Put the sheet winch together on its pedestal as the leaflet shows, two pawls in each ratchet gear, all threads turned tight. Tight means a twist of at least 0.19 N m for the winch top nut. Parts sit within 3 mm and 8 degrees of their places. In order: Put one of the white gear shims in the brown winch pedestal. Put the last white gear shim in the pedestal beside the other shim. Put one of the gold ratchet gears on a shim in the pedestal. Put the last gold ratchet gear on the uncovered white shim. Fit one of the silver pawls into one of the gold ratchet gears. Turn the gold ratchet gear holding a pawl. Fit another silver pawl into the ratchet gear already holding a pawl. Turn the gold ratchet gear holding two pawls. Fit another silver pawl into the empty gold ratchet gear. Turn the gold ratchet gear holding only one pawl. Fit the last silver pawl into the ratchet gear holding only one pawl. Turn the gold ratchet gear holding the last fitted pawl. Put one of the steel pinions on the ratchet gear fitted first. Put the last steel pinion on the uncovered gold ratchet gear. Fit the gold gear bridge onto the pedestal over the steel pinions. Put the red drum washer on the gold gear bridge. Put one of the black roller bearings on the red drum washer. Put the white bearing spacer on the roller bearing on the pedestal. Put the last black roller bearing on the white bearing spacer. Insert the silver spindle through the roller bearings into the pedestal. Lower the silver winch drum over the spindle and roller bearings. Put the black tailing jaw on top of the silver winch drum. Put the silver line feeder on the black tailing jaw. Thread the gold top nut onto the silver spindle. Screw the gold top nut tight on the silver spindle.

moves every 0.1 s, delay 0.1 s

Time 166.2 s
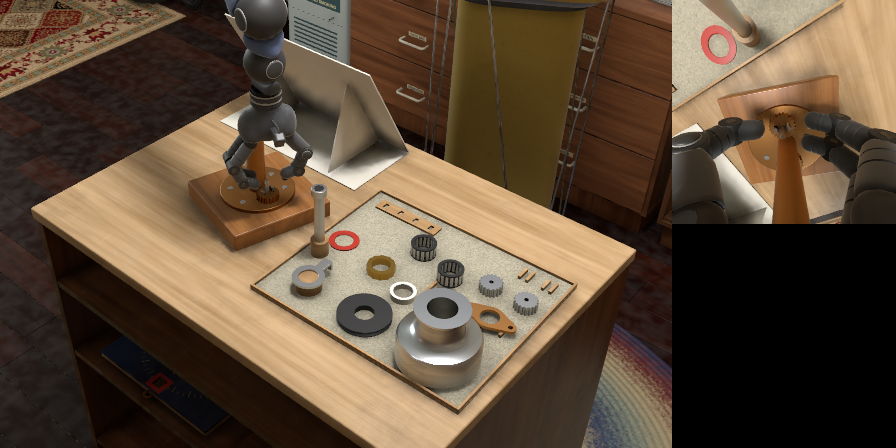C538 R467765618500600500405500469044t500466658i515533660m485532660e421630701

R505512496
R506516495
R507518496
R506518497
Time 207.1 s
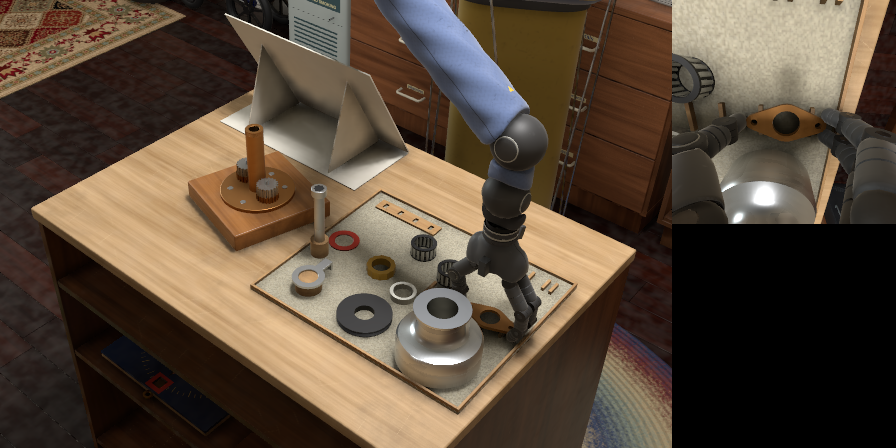C538 R568786547501600500577499436097t500437676i515557678m485557678e511645623

Rt500525499i500490500m500490500
Ri500487500m500487500
Rt500522498i500483500m500483500
hold
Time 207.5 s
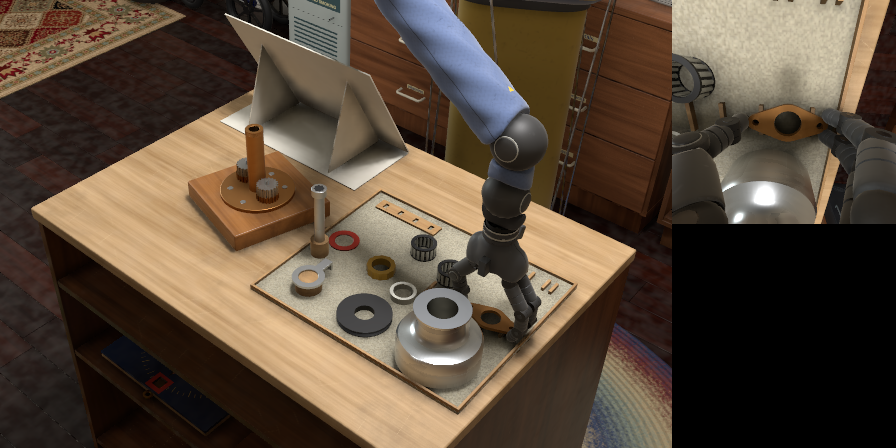C538 R568786547501600500577499436094t500442677i515559678m485559678e511645623

hold
R501499501
R500496502
R494490506
R487484512500501500500
R476479520500502500500
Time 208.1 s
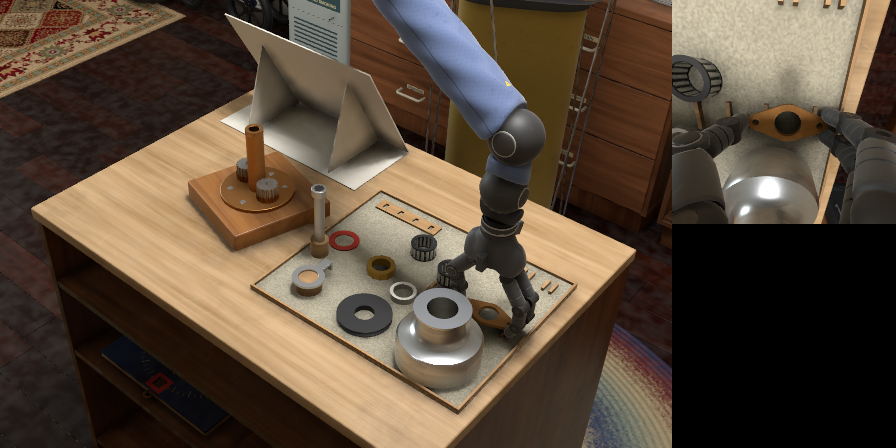C538 R565782549501600500576499435094t500442677i515559678m485559678e506642624

R467476527500503500500
R462476532500504500500
R460476533501504500500
R460477533501503500500e457476523
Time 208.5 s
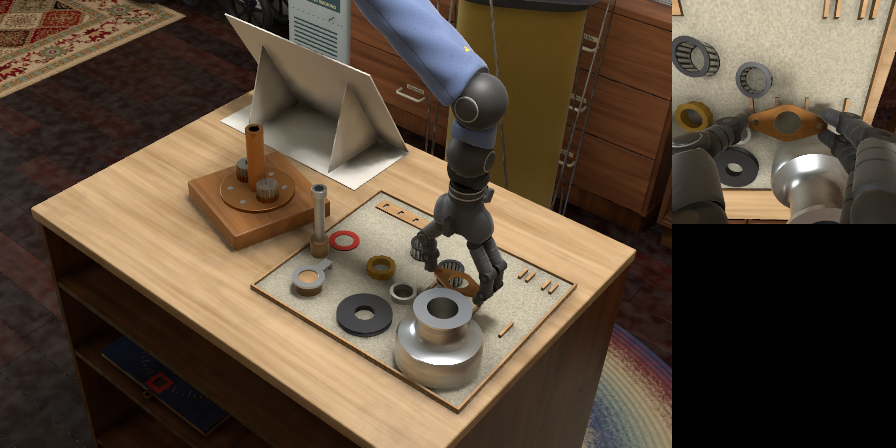C538 R550772562501600499573499432094t500442677i515559678m485559678e485634633

R461476532501503500500e459475525
R461476532501503500500e460478527
R460477534501504500500
R460474532501504500500
